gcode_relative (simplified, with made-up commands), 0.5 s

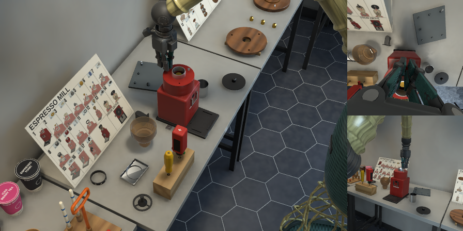R 801 -293 259, 0 -1 -100, -49 -87 1, 8. Base. Camera 485 972 1452, 14 -64 -75, -98 -21 0

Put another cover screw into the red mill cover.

G91 G1 X0.0 Y-0.2 Z-10.1 A0.0 B0.0 C0.0 S0.0
